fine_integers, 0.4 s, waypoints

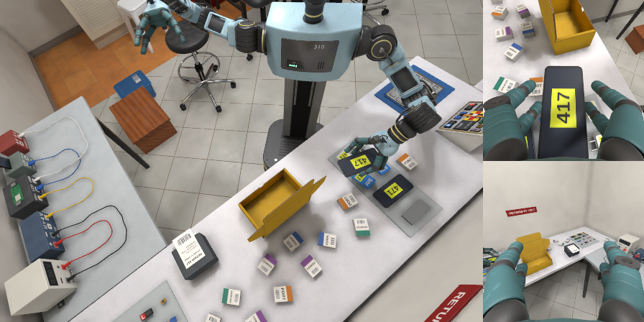R 317 -434 483, 91 37 -19, 36 -93 -5, 112, tips 19 -66 131, 19 66 131, -19 66 131, -19 -66 131. L 456 225 155, 34 -54 -77, -85 -53 -1, 79, tips 19 47 131, 19 -47 131, -19 -40 132, -19 39 132. Base. Camera 882 21 962, -40 -22 -89, -23 96 -13
31684,-43433,48268,-22038,-3721,-17981,11170,1859,-6584,13116,1857,6568,13122,-1857,6568,13122,-1857,-6568,13122,45622,22480,15529,23483,-13027,8502,7854,1856,4744,13124,1857,-4730,13106,-1857,-3953,13173,-1857,3946,13156,0,0,0

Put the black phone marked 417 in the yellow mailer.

31635,-43461,48266,-22025,-3737,-18002,11170,1859,-6583,13117,1857,6567,13123,-1857,6567,13123,-1857,-6567,13123,42956,11278,18377,23270,-13103,8508,7847,1856,4763,13123,1857,-4724,13166,-1857,-2349,12974,-1857,2278,12950,17,1,-3
